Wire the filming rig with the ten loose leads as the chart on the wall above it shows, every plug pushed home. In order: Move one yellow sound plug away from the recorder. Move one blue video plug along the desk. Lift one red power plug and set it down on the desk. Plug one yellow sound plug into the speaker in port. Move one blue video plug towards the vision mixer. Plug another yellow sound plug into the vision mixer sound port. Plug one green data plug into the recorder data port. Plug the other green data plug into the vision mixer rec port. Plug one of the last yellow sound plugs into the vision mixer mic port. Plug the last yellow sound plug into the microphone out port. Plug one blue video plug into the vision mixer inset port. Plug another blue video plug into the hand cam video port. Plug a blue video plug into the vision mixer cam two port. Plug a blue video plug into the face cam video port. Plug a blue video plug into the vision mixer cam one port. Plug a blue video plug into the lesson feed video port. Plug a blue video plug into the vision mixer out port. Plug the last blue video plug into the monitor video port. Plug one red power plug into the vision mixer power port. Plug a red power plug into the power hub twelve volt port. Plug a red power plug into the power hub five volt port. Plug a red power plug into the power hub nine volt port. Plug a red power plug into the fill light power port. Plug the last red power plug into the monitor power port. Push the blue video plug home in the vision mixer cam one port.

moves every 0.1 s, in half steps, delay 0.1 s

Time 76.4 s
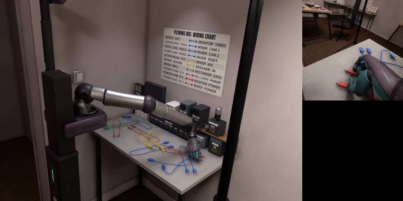C520 R583716582539591487468501405014t517526606i518567608m506544574r490540566l479539560e499629583

hold
Ri500495500
Ri501495500
Rt500502500i501495500
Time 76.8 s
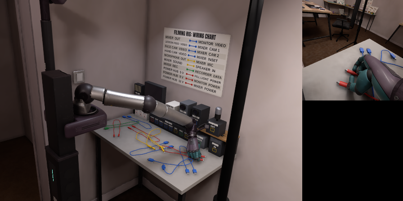C520 R583716582539591488468501405007t517531606i518562608m506544574r490540566l479539560e499629583

Ri501495500
R498500500t500503500i500495500
Rt500503500i500495500
Rt500504500i500495500
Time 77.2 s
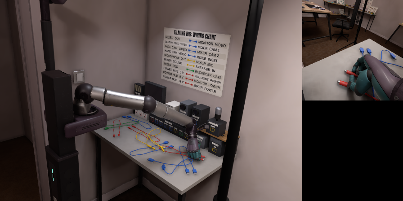C520 R583716582538591487468500405002t518533606i519556608m506544574r490540566l479539560e499629583

Rt500501500i500499499
Rt501509494i502490493m500500499r500500499l500500499
R498500500t503520487i505481485m500500497r500500497l500500497
R498502500t504528479i507475478l501500497
